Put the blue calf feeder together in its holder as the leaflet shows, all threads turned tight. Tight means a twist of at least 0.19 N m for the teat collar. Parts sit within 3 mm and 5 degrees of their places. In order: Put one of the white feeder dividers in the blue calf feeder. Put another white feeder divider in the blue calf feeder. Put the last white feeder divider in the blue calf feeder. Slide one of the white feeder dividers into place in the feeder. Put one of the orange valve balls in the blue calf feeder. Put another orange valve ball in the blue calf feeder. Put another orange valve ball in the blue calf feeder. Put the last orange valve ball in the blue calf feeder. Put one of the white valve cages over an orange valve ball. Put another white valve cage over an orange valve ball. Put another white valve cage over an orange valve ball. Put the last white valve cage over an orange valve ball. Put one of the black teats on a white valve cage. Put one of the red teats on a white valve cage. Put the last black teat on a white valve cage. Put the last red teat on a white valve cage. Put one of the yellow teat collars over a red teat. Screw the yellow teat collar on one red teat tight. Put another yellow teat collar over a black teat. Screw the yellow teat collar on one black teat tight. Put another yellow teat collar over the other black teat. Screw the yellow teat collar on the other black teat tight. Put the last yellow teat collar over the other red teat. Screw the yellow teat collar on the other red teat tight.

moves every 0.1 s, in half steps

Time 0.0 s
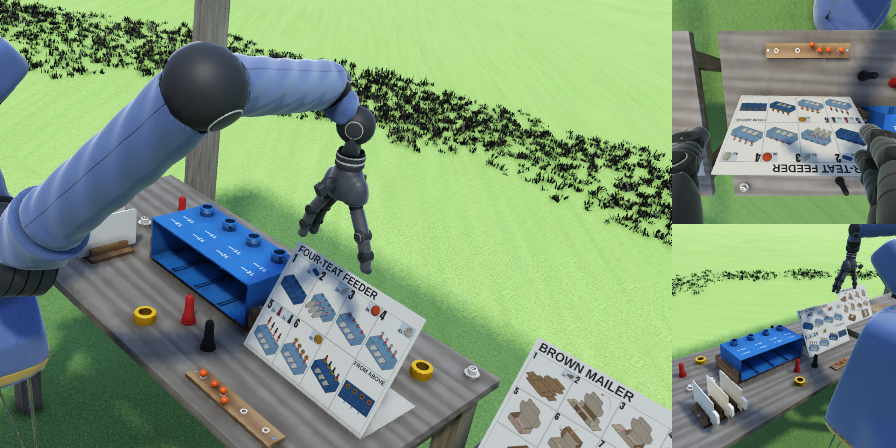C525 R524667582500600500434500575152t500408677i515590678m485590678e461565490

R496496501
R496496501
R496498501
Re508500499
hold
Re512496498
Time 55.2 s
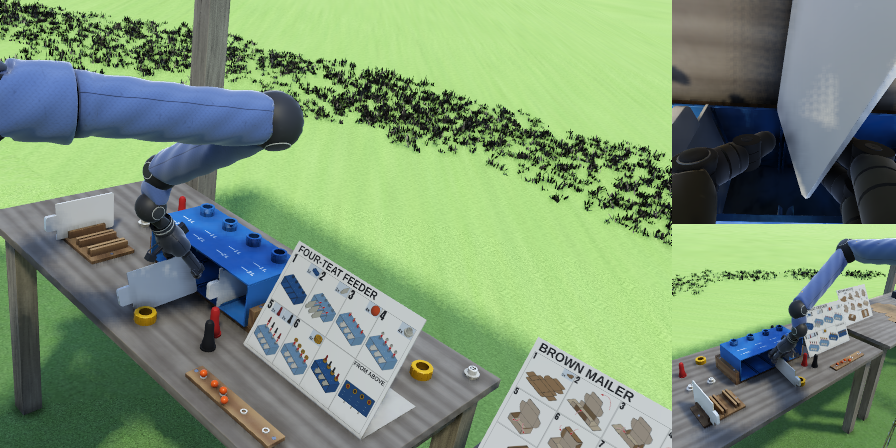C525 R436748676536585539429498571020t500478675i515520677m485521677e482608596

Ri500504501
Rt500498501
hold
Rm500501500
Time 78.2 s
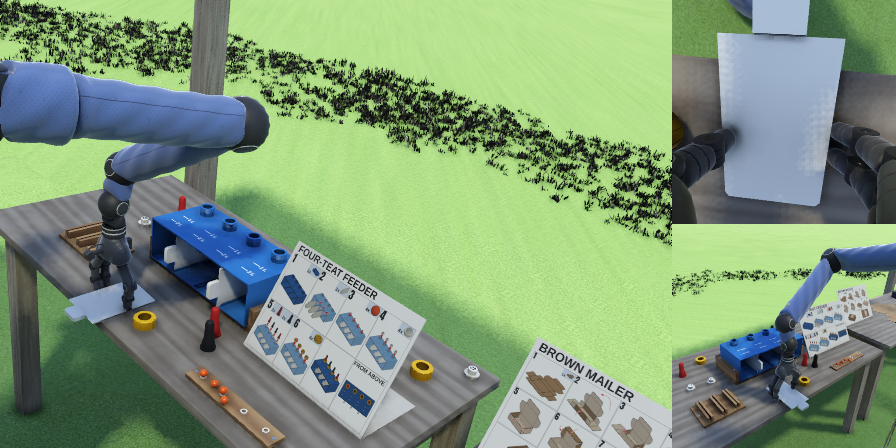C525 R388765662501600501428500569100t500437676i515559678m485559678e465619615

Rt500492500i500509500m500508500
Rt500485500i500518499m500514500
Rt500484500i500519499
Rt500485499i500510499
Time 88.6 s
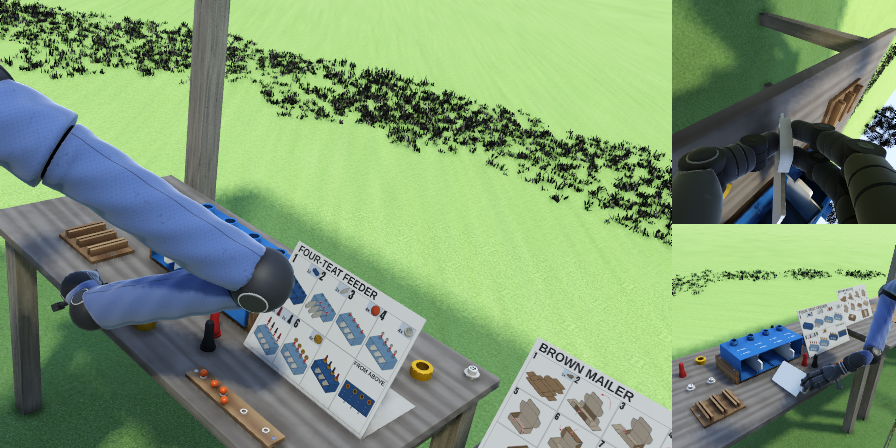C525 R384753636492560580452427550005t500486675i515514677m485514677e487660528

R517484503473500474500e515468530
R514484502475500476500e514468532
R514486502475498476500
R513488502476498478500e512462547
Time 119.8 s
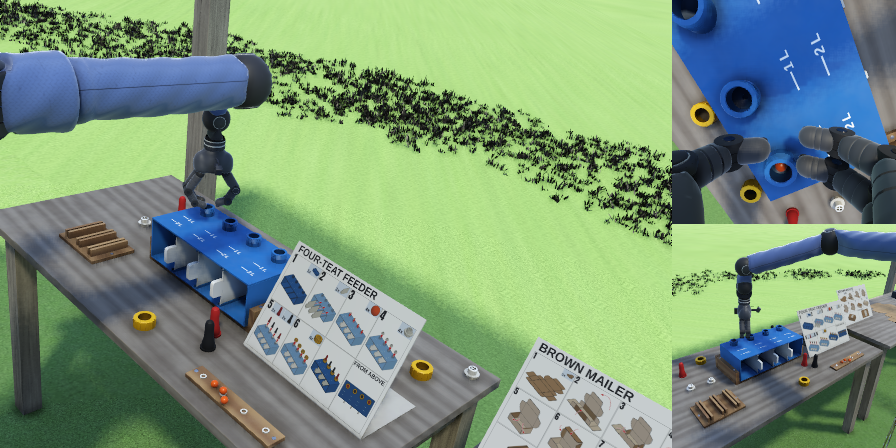C525 R441720719500600501403501474025t500476659i515523660m485523660e463597620

R518500393498498502500
R518506395
R516510394498498500500
R516508396498498500500
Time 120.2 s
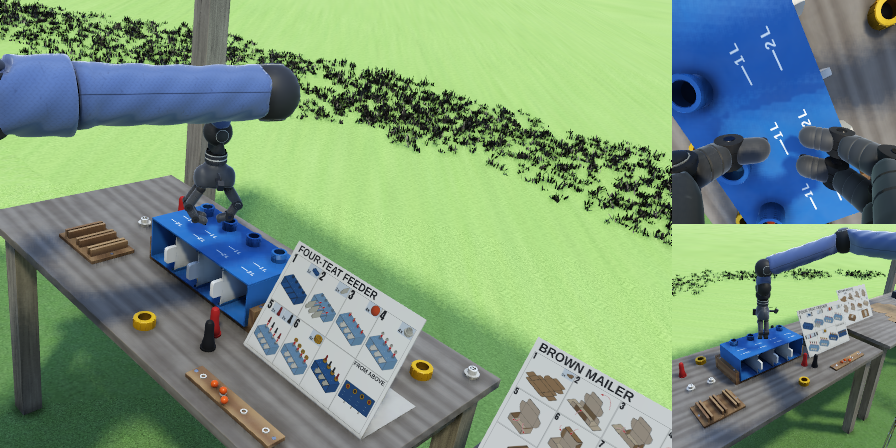C525 R445721696500600501404501472025t500476659i515523660m485523660e478595603

R518510391
R518512391498498500500e547504421
R518512393e543498419
R518508395
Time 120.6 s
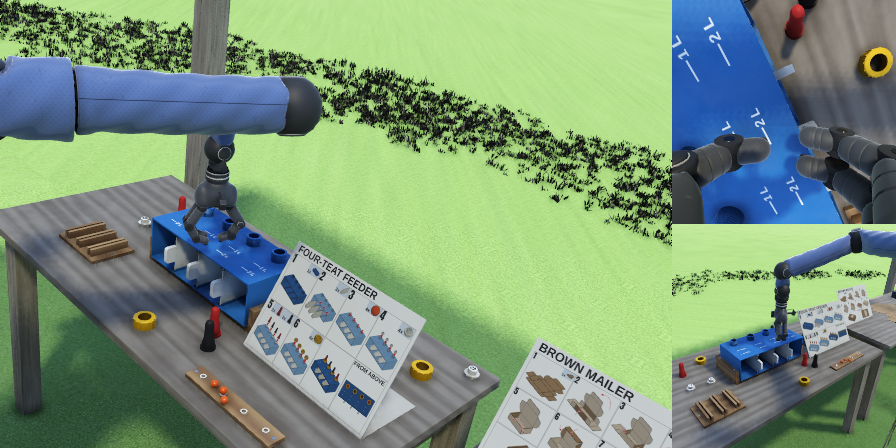C525 R450724673500600501404501471025t500476659i515523660m485523660e489595584

R518510393498498500500
R518512395
R518512395498498500500
R518510393e530502405
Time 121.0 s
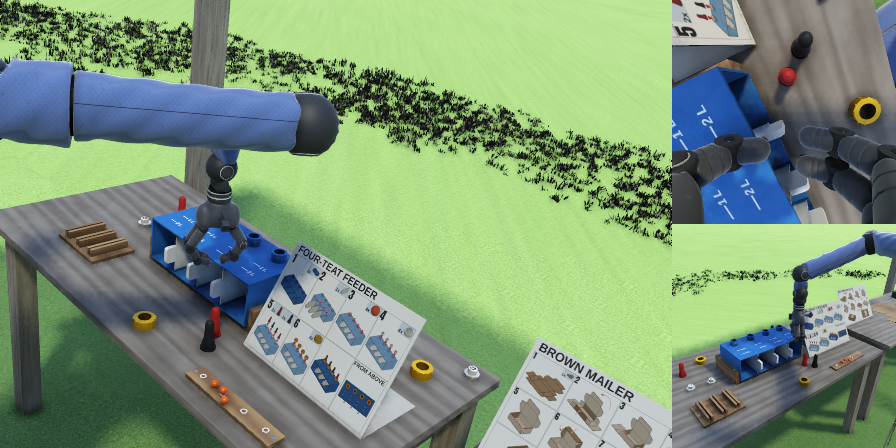C525 R454727650500600501405501470025t500476659i515523660m485523660e498597564

R518510393498498502500e526502404
R516510396e523504401
R517508398500498500500e518502404
R516512396
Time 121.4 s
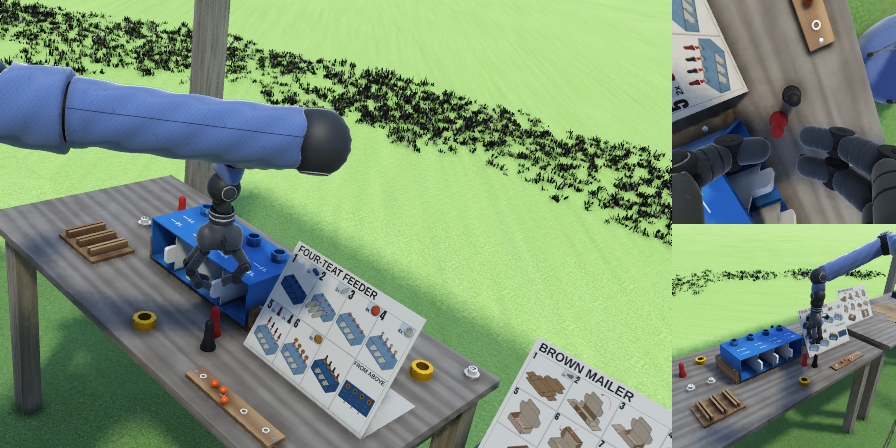C525 R458729629500600501405500469025t500476659i515523660m485523660e503597542

R518512393
R518514393498498500500
R518516395
R516522396500498500500
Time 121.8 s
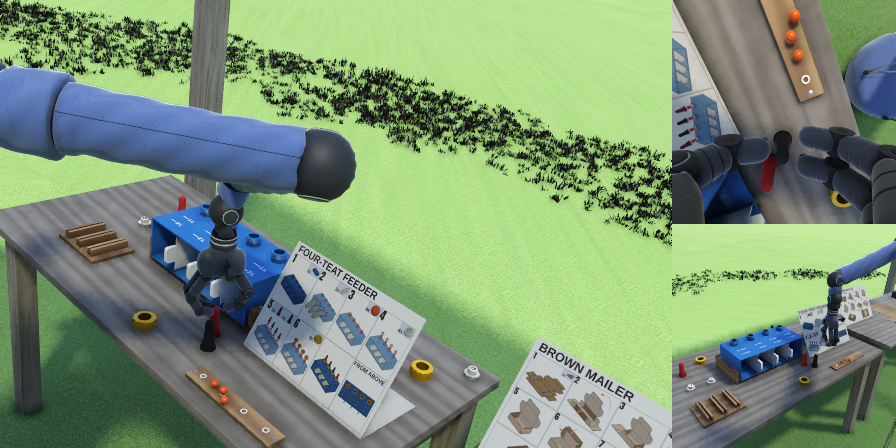C525 R463734604500600501405500468025t500476659i515523660m485523660e504599519

R515528402500498500500e494500408
R516538406
R514550418500498500500
R511558433
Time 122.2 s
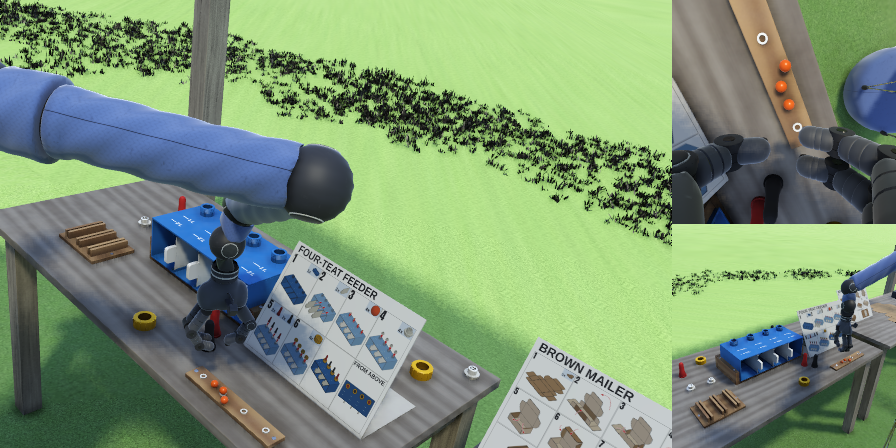C525 R467744584500600500406500466025t500476659i515523660m485523660e503599501

R505548459
R500534478
R500516490
hold
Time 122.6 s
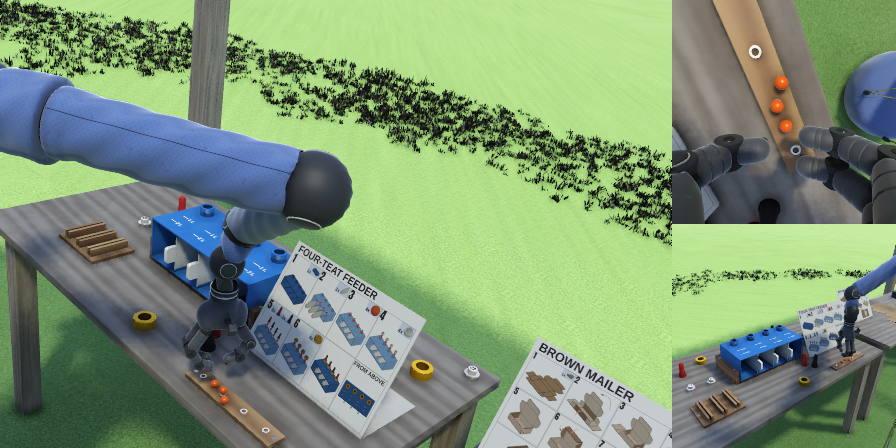C525 R468750580500600500406500466025t500476659i515523660m485523660e502601498

R498496498
hold
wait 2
R498496500
R500496502
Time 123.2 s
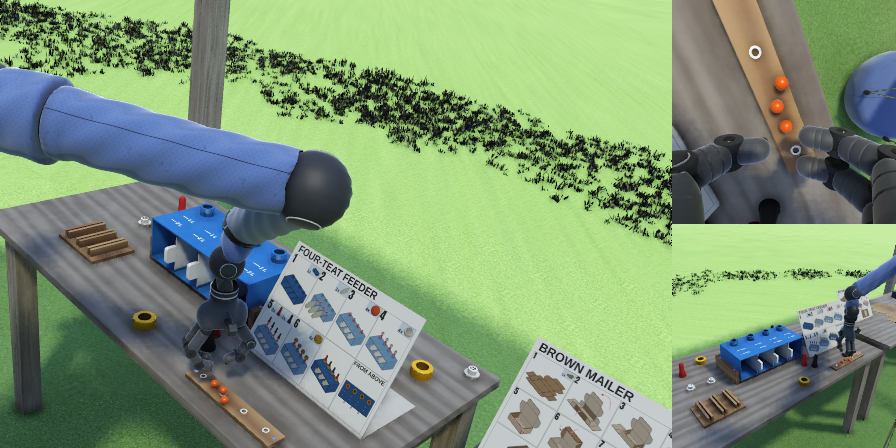C525 R468750580500600501406500466025t500476659i515523660m485523660e502601498

hold
hold
hold
R496508499
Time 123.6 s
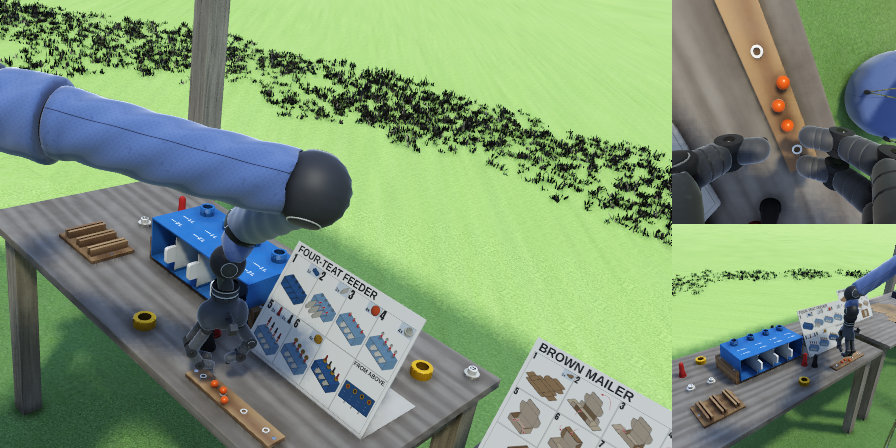C525 R468750580500600501406500466025t500476659i515523660m485523660e502601498

R496522499
R496540499
R496556499
R496556499
